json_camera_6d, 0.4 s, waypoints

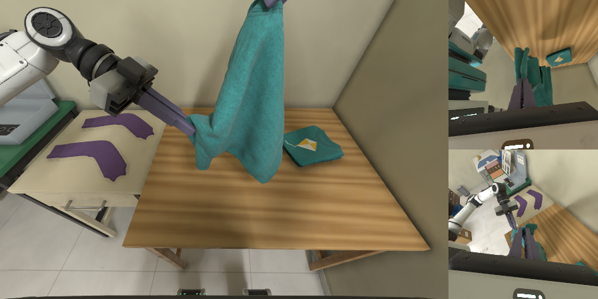R 69 -214 233, -71 32 63, 54 -34 77, 7. L -73 -47 361, 78 54 32, 21 -70 68, 3. Base. Head 0 49. Camera 543, 0 -66 -75
{"right": {"position": [0.069, -0.214, 0.233], "rotation": [-0.460, -0.885, -0.069, 0.535, -0.339, 0.774], "gripper": 0.007}, "left": {"position": [-0.073, -0.047, 0.361], "rotation": [-0.592, 0.464, 0.658, 0.209, -0.701, 0.682], "gripper": 0.003}, "base": [0.000, 0.000, 0.000], "head": [0.001, 0.851]}

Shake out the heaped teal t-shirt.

{"right": {"position": [0.080, -0.225, 0.250], "rotation": [-0.460, -0.886, -0.054, 0.584, -0.348, 0.734], "gripper": 0.008}, "left": {"position": [-0.088, -0.072, 0.337], "rotation": [-0.711, 0.471, 0.522, 0.011, -0.734, 0.679], "gripper": 0.005}, "base": [0.000, 0.000, 0.000], "head": [0.002, 0.851]}
